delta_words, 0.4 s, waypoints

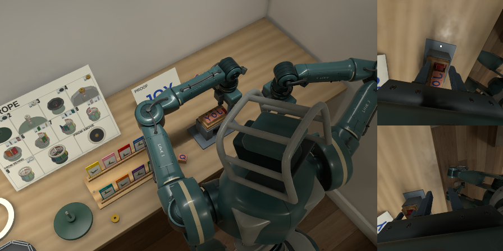R 280 1075 748, 1 100 0, 58 -1 -81, 38. L 120 1128 818, 1 100 0, 56 -1 -83, 44. Base. Camera 1242, -1 84 55, 100 1 0

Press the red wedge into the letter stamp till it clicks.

R right 0 L left 15 up 61 near 11 tipaway 0 open 5 B500500500
